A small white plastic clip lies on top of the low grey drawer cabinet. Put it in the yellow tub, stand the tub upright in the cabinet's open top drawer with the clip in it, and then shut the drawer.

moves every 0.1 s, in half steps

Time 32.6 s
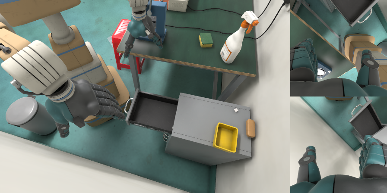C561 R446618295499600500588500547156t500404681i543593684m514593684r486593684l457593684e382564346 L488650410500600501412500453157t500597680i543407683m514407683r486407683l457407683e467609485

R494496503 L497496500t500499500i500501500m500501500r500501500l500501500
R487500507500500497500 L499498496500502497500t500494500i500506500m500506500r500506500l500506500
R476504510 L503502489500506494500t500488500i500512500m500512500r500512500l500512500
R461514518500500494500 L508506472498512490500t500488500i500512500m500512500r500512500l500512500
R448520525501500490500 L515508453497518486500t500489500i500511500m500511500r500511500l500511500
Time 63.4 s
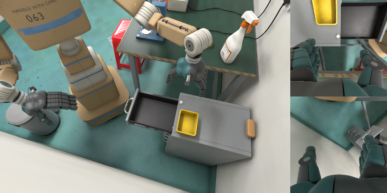C561 R374685330547588499578460548156t500404681i543593684m514593684r486593684l457593684e298655394 L543665358503600499404503528145t500587680i543417684m514416684r486416684l457417684e495615425

L490532493495500482500t500489499i500509499m500508499r500508499l500509499
L490538493495500479500t500488500i500510500m500510500r500510500l500510500
L491542492494500477500t500487500i500511499m500511499r500511499l500511499
L491542492493500479500t500487501i500511500m500511500r500511500l500511500
L490542490493500479500t500487501i500511500m500511500r500511500l500511500
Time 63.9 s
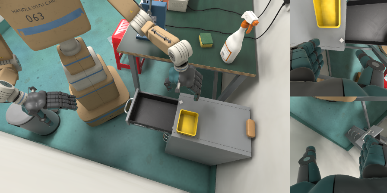C561 R374685330547588499578460548156t500404681i543593684m514593684r486593684l457593684e298655394 L541677355522597493407523527115t500572680i543431684m514431684r486431684l457431684e487627430

L490542490494500477500t500488500i500512500m500512500r500512500l500512500
L490542490494500477500t500489500i500511500m500511500r500511500l500511500
L491542492494500477500t500489500i500511500m500511500r500511500l500511500
L491540492494500477500t500489500i500512500m500512500r500512500l500512500
L491536495494500480500t500489500i500512500m500512500r500512500l500512500
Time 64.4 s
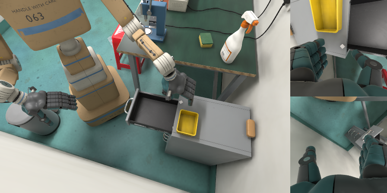C561 R374685330547588499578460548156t500404681i543593684m514593684r486593684l457593684e298655394 L540689352542590488413543526085t500557681i543447684m514447684r486447684l457447684e475638433

L491530495494500483500t500489500i500512500m500512500r500512500l500512500
L494520494496500487500t500489500i500512500m500512500r500512500l500512500
L496514499497500492500t500488500i500512500m500512500r500512500l500512500
L497508500t500488500i500512500m500512500r500512500l500512500
L499508501t500488500i500513500m500513500r500513500l500513500
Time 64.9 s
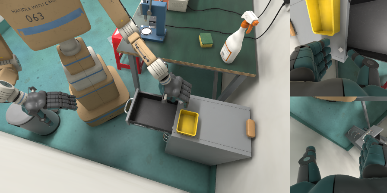C561 R373685330547588499578459548156t500404681i543593684m514593684r486593684l457593684e298655394 L539695351549586486417551524053t500543681i543464684m514464684r486464684l457464684e469643434

L500510500t500487500i500512500m500512500r500512500l500512500
L499512501t500487500i500506500m500506500r500506500l500506500
L499510501t500496500i500501500m500501500r500501500l500501500
L499510501t500496498i500503499m500503499r500503499l500503499
L497508503t500496500i500502500m500502500r500502500l500502500
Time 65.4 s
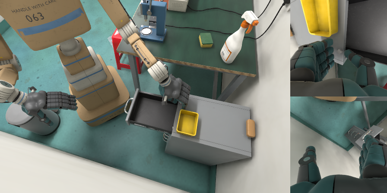C561 R373685330547588499578459548156t500404681i543593684m514593684r486593684l457593684e298655394 L539699351549586486417551524034t500533680i543473684m514473684r486473684l457473684e468643434

L497504503t500496499i500502499m500502499r500502499l500502499
Lt500493498i500502499m500502499r500502499l500502499
Lt500498500i500501500m500501500r500501500l500501500
Lt500498500
Lt500501501i500499501m500499501r500499501l500499501
Lt500499500i500500501m500500501r500500501l500500501
Lt500500501
L500496500
Li500500499m500500499r500500499l500500499
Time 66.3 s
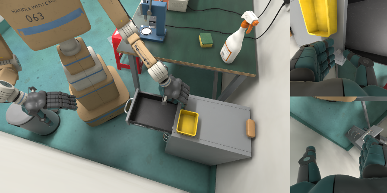C561 R373685330547588499578459548156t500404681i543593684m514593684r486593684l457593684e298655394 L539700352549586486417551524028t500529680i543475684m514475684r486475684l457475684e468643434

hold
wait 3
L500498503
L500502503
L500506503
L497506503500502500500
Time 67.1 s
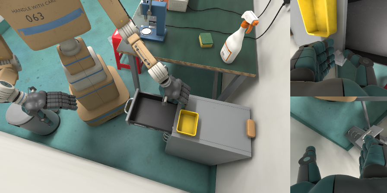C561 R373685330547588499578459548156t500404681i543593684m514593684r486593684l457593684e298655394 L539701352549586486417551524028t500529681i543475683m514475683r486475683l457475683e468643434

L497504503
L499504501
L499504501
L499504501
L499504501
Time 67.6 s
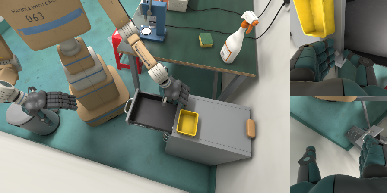C561 R373685330547588499578459548156t500404681i543593684m514593684r486593684l457593684e298655394 L539703352549586486417551525028t500529681i543475683m514475683r486475683l457475683e467644434

L499504501
L499504501
L499504501
L499496501
Lr500500501l500500501
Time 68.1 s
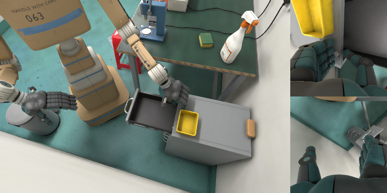C561 R373685330547588499578459548156t500404681i543593684m514593684r486593684l457593684e298655394 L539704352549586486418551525028t500529681i543475683m514475683r486475683l457475683e467644434

hold
hold
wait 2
L494496503t500497499i500501500m500501500r500501500
L492496503t500494499i500505500m500505500r500505500
L490498504t500494500
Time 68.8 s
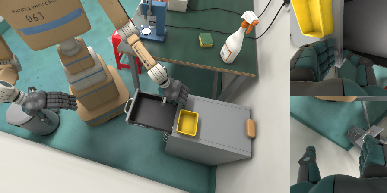C561 R373685330547588499578459548156t500404681i543593684m514593684r486593684l457593684e298655394 L538704352549586485418551525025t500526680i543476684m514476684r486476684l457476684e467644434

L490498504t500495500i500505500m500505500r500505500l500499500
L490498504t500495500i500505500m500505500r500501500
L492498503t500495500i500506500m500506500
Lt500495500r500499500
L496500501t500495500r500499500
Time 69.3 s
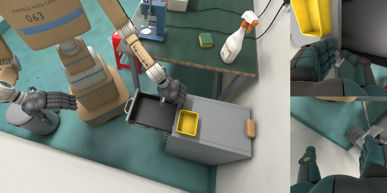C561 R373685330547588499578459548156t500404681i543593684m514593684r486593684l457593684e298655394 L537704353549586486418551525017t500520680i543478684m514478684r486478684l457478684e466645435

L496500501t500495500i500506500m500506500
Lt500495500
L496500501t500495500m500502499
Lt500501500
hold
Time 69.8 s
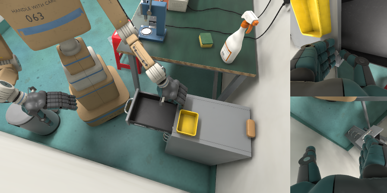C561 R373685330547588499578459548156t500404681i543593684m514593684r486593684l457593684e298655394 L537704353549586486418551525014t500516681i543477684m514477684r486477684l457477684e465645435

L496500501
hold
hold
L496498501500500503500t500498499i500502499r500502499l500502499
L496496501500500506500t500495498i500503499m500503499r500503499l500503499
L499496501
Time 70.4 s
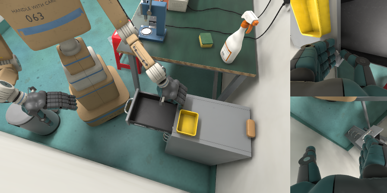C561 R373685330547588499578459548156t500404681i543593684m514593684r486593684l457593684e298655394 L536703353548587486417550525014t500517680i543478684m514478684r486478684l457478684e466645435

L499496501500498506500
L499494501502498507500t500496499i500503499m500503499r500503499l500503499
L500494500503500506500t500496499
L500494500501500504500t500496499m500503499r500503499l500503499
L499494501500500506500t500496498i500502499
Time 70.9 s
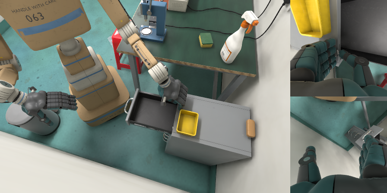C561 R374685330547588499578459548156t500404681i543593684m514593684r486593684l457593684e298655394 L537703353544589488415545526007t500513679i543480683m514480683r486480683l457480683e468643433

L499494501500500506500t500496499i500502500m500502500r500502500l500502500
L499494501500500506500t500496499i500502500m500502500r500502500l500502500
Lt500496499
Li500502500m500502500r500502500l500502500
L499496501t500497499i500503499m500503499r500503499l500503499
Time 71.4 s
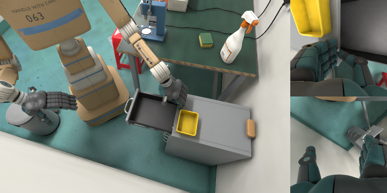C561 R373685330547588499578459548156t500404681i543593684m514593684r486593684l457593684e298655394 L536702353541591488413542526001t500509678i543482683m514482683r486482683l457482683e470642433

hold
L499494501501500504500
hold
L501494501501500504500m500501500
L499494501502500507500i500501500r500501500l500501500
